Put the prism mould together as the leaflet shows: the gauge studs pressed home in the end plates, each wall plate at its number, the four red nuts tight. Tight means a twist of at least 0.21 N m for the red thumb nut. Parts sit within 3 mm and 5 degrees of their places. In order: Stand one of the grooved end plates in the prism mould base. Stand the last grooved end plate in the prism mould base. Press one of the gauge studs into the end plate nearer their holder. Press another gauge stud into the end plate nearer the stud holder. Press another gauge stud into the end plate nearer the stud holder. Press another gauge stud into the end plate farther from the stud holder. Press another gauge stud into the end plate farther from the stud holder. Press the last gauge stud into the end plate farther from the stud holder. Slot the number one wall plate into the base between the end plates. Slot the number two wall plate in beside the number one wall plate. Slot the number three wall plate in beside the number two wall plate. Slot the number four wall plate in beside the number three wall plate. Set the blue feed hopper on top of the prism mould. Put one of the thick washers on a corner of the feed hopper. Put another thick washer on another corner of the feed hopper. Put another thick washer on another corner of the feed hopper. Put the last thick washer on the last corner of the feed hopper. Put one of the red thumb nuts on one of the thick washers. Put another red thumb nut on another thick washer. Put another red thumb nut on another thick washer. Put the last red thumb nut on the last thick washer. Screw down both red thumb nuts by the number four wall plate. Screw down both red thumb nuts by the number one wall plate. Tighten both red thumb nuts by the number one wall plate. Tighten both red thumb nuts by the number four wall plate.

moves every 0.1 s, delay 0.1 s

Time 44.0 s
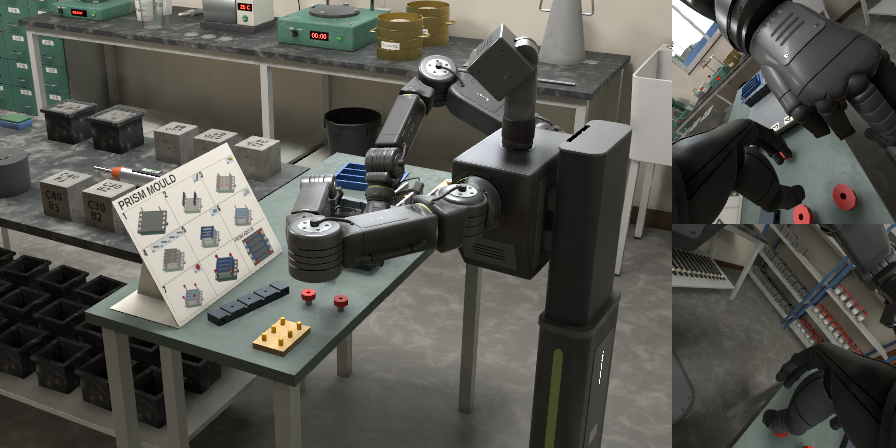C524 R520719692499600500478499402034t513515605i520562606m506562605r492534556l482533550e555646776 L496718698498600500478499402034t513484604i519437605m505438605r491466555l482468550e490671602

B472534522
B477527518
B483520514
B490513509
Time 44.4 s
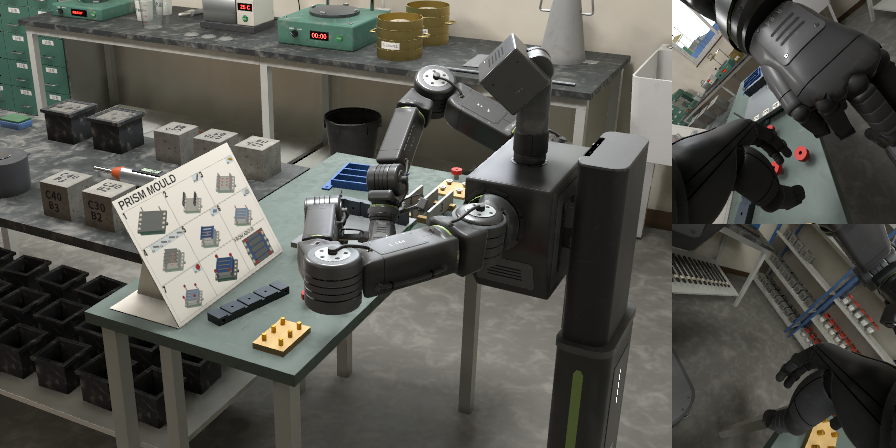C524 R521719673499600500483499401034t513515605i520562606m506562605r492534556l482533550e552647761 L497719677499600500484499401034t513484604i519437605m505438605r491466555l482468550e495671584

hold
hold
hold
hold
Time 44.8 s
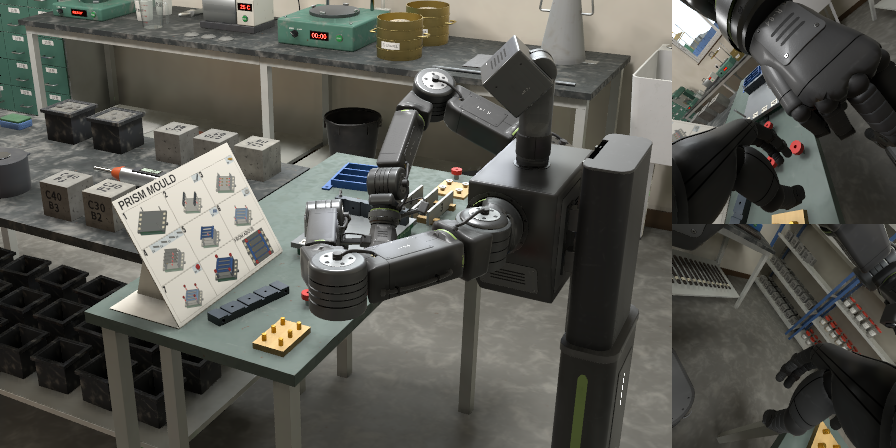C524 R521719670499600499484499401034t513515605i520562606m506562605r492534556l482533550e551647756 L497719675499600499485499401034t513484604i519437605m505438605r491466555l482468550e497671578

hold
hold
hold
hold
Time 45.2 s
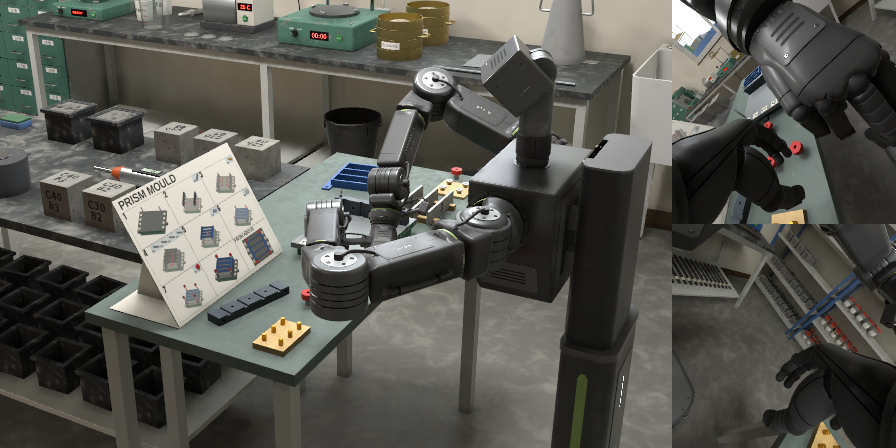C524 R521719670499600500484499401034t513515605i520562606m506562605r492534556l482533550e551646756 L497719674498600499485499401034t513484604i519437605m505438605r491466555l482468550e497671578

hold
hold
hold
L501488500
L501476500
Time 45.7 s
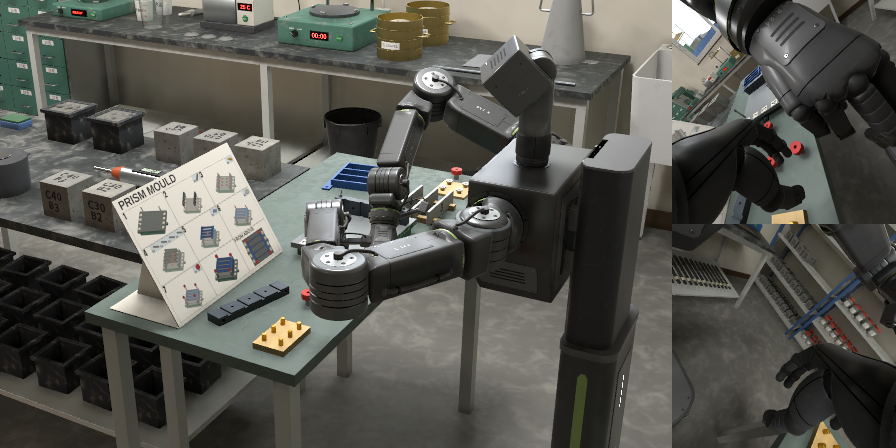C524 R521719670499600499484499401034t513515605i520562606m506562605r492534556l482533550e551646756 L497718674498600499485499401034t513484604i519437605m505438605r491466555l482468550e497671578

L501458501
L502447500
L502447500
L503456500
